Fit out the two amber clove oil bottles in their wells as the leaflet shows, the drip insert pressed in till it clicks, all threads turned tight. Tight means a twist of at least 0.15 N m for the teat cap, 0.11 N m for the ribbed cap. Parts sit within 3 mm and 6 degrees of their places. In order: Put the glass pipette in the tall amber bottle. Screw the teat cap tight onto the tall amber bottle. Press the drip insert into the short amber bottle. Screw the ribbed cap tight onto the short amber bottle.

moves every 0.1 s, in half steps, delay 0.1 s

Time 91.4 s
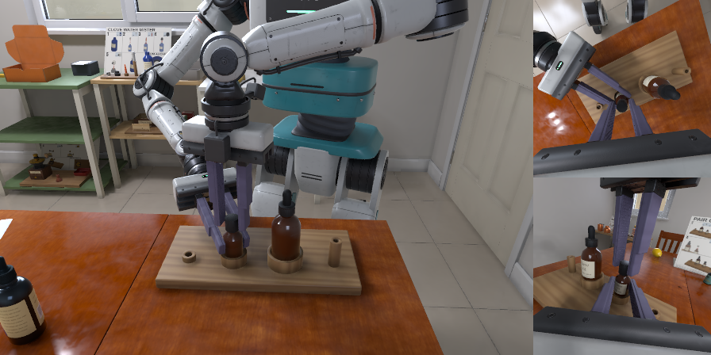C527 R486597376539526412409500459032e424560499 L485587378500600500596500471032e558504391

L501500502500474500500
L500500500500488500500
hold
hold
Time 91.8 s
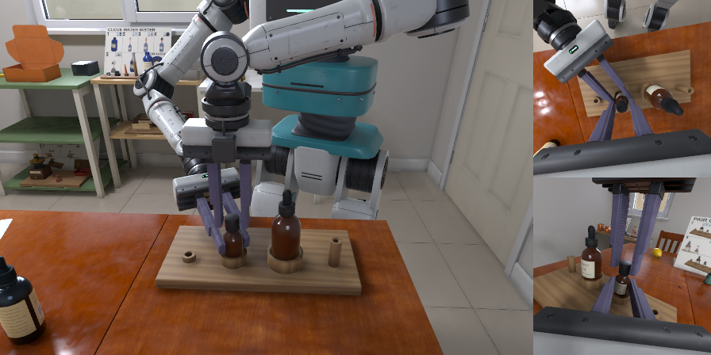C527 R486597376539526412409500459032e425560499 L485587378500600500600500493032e558503391

L500500500500500500468
hold
hold
hold
hold
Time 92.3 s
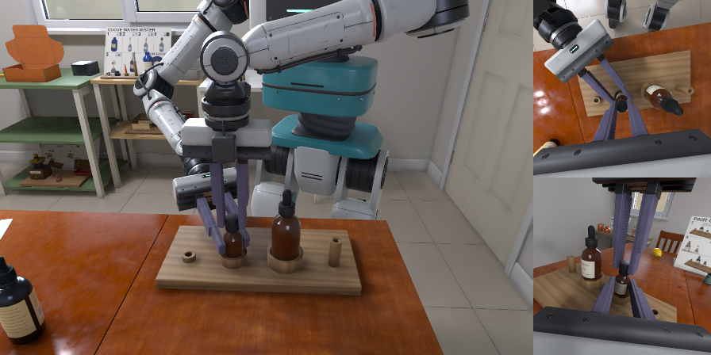C527 R486597376539526412409500459032e425560499 L485587378500600500600500494023e558503391

hold
L500500500500502500500
L500500500500514500500
L500500500500530500500
L500500500500548500500
L500502500500562500500
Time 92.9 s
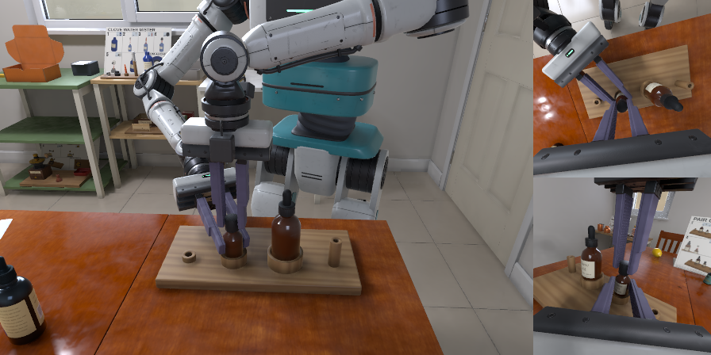C527 R486597376539526412409500459032e425560499 L485587378500600500597500478023e558504391

L500502500500580500500
L500500500498594501500
L500502500498600501500
L500502500500600500500
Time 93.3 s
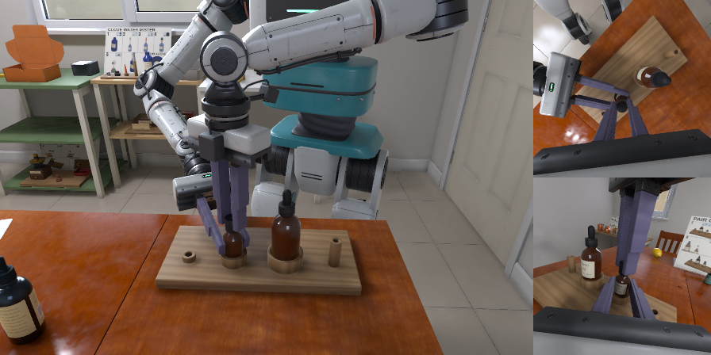C527 R486597376539526412409500459032e425560499 L485587378500600500565500424023e558505390

L500502500500600500500
L500502500500600500500
L500502500500600500500
L500502500500602500500
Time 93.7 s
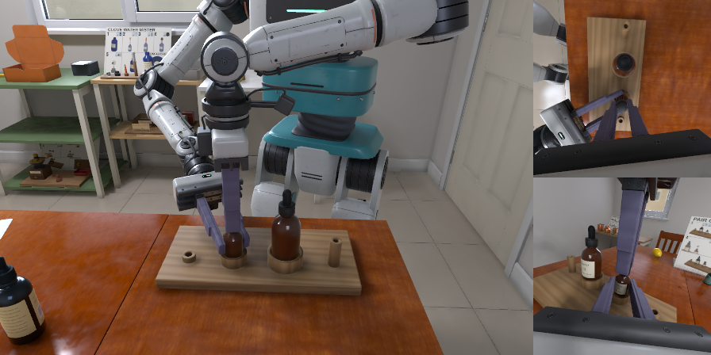C527 R486597376539526412409500459032e425560499 L485588378500600500505500400023e558506390

L500502500500602500500
L500502500500600500500
L500502500500600500500
L500502500500600500500
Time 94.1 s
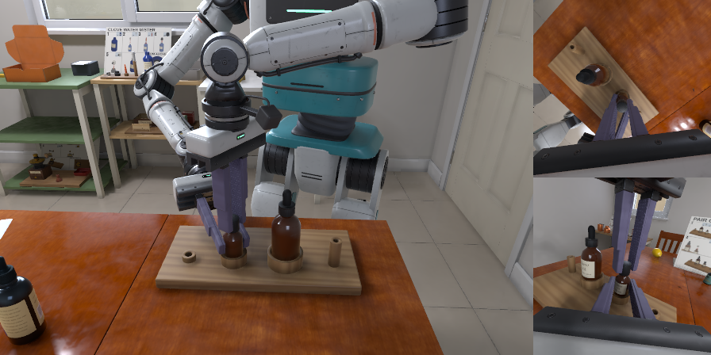C527 R486597376539526412409500459032e425560499 L485588378500600500427500431023e558507390

L500502500500600500500
L500502500500602500500
L500502500500602500500
L500502500500596500500
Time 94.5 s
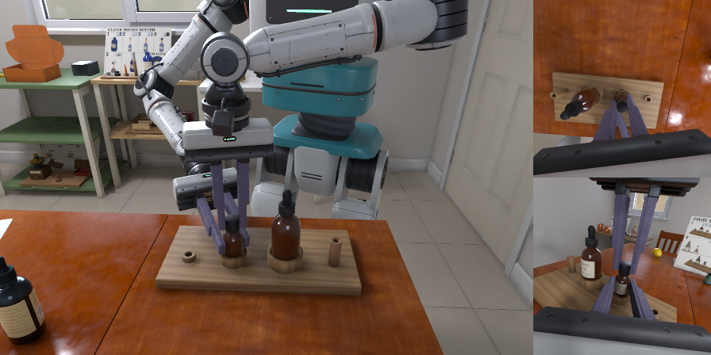C527 R486597376539526412409500459032e425560499 L485588378500600500400500501023e559508390

L501502502500578500500
L501502502500562500500
L500502500500554500500
L500500500500552500500
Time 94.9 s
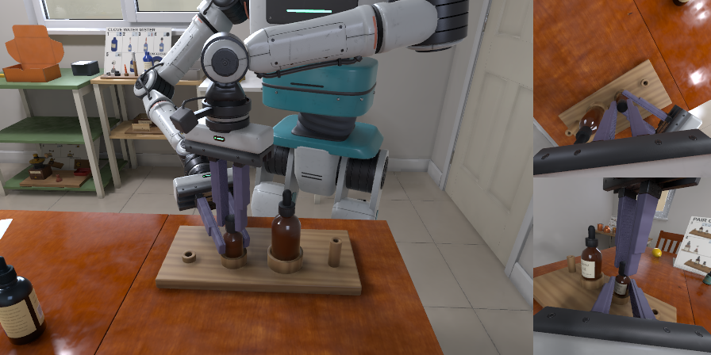C527 R486597376539526412408500460032e425560499 L485588378500600500416500554023e559508390

L500500500500552500500
L500500500500550500500
L500500500500540500500
L500500500500526500500
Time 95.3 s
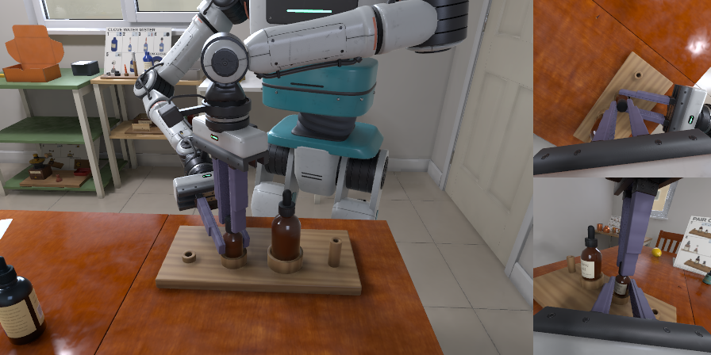C527 R486597376539526412408500460032e425560499 L485588378500600500440500580024e559508390

L499500498498514501500
hold
L499500498500504500500
hold
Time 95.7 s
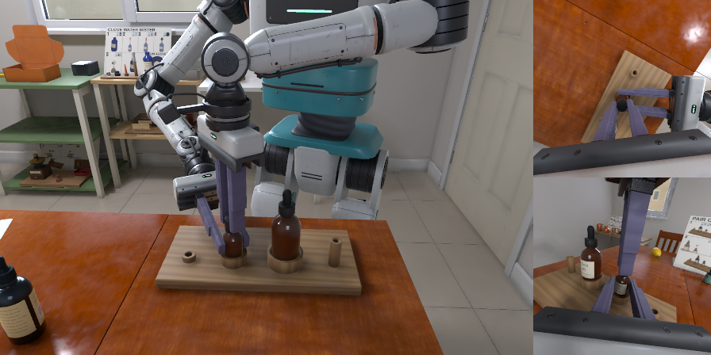C527 R486597376539526412408501460032e425560499 L486588378500600500447500585023e559509390

hold
R503500501498498501518 L499500498498502501511
hold
L499500498500500500500
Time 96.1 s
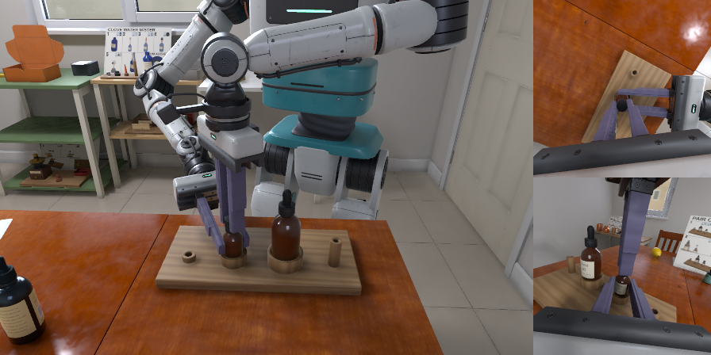C527 R486597376538526411408500460032e425560499 L486588378500600500448500585023e559508390

hold
hold
hold
R497500499
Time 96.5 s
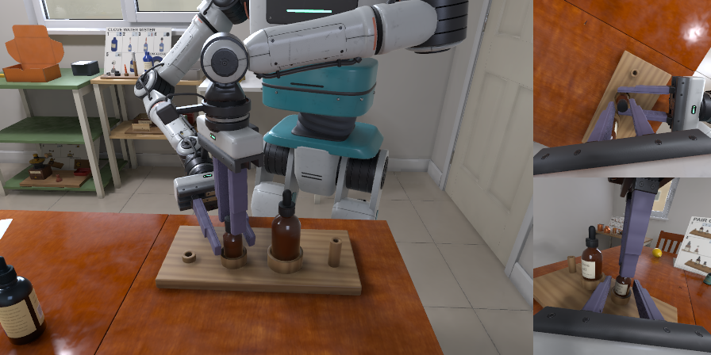C527 R486597376539526412409500459050e425560499 L485588378500600500448500585034e559508390

hold
hold
hold
R497498511 L501484502
R490494524 L501464502
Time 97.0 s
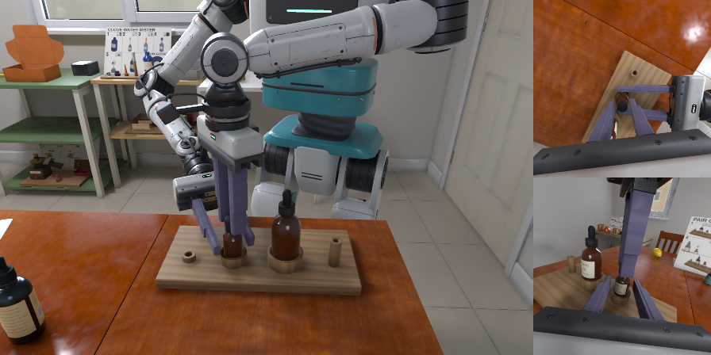C527 R486597376539526412409500459050e424560500 L485588378500600500448500585034e559508390

R482486542 L501432506e506456499
R474478556 L504408511500500500536
R470466565 L509398520
R469454563 L511404528
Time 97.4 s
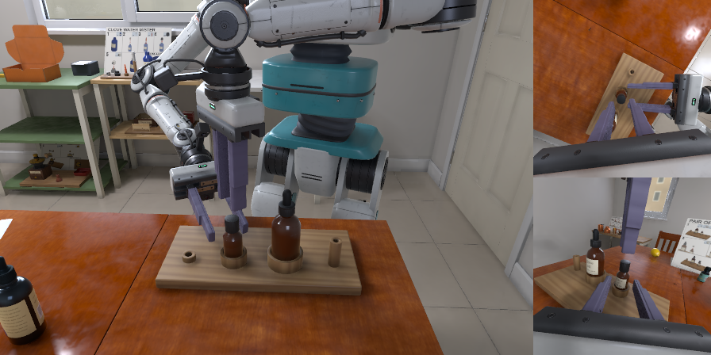C527 R481593386539526412409500460050e418555511 L486571380499600500448500585034e561497390

R474444549 L512432525
R482440533500500500520 L509460520
R488452516 L506482510
R494470506
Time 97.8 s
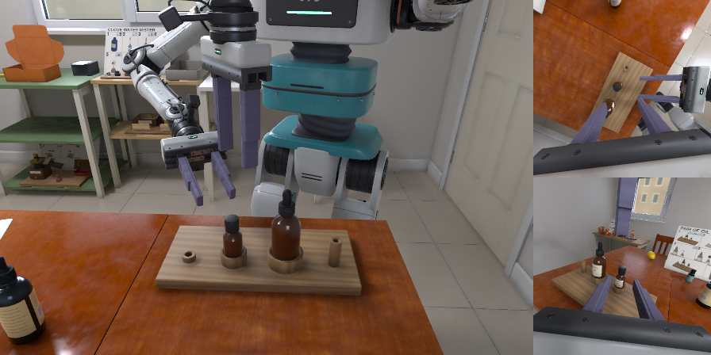C527 R476581396539526412408500460051e411544517 L488558385499600500448500585070e564492390

R498486501
hold
hold
hold
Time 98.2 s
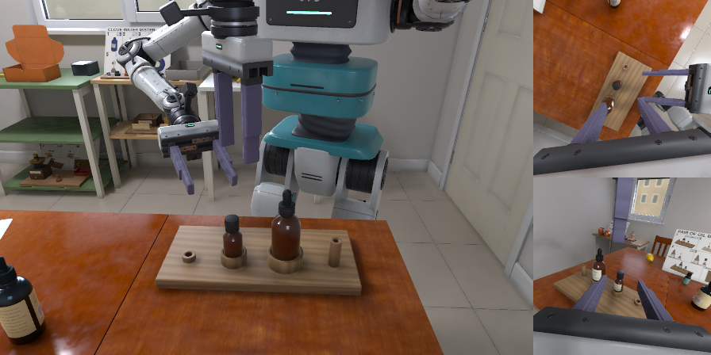C527 R476579396539526412408500460070e410542517 L489558385500600500448500585070e564492390

hold
hold
hold
hold
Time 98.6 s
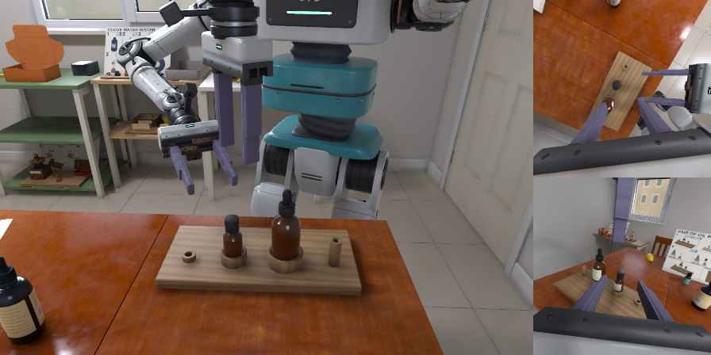C527 R476579396539526412408500460070e410543517 L489558385500600500448500585070e564492390

hold
hold
hold
hold
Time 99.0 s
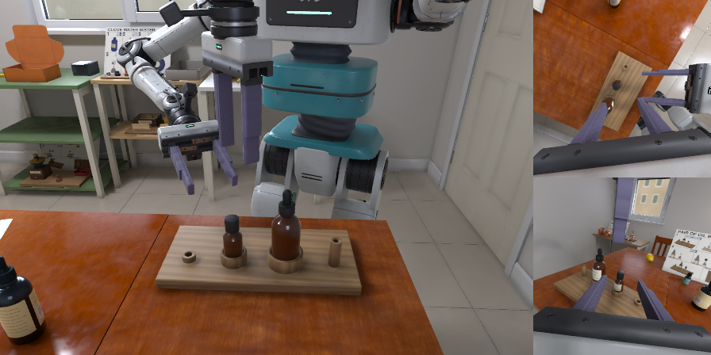C527 R476579396539526412408500460070e410543517 L489558385500600500448500585070e564492390

done
